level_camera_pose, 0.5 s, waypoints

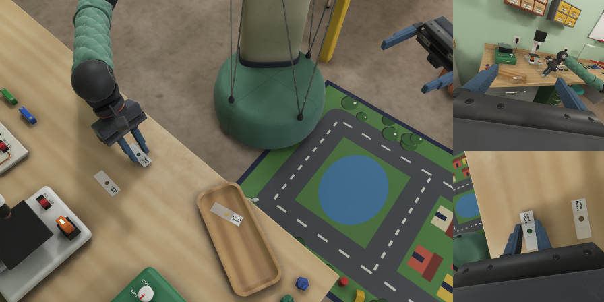R -207 822 488, 32 90 -31, -70 0 -72, 24. L 351 557 529, -89 7 -45, -45 -3 89, 110. Camera 845, 1 86 51, 100 -1 0
R448705372532590469430500428024 L588639382411507455455497589110

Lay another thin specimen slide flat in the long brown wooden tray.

R463696359534589471435501424020
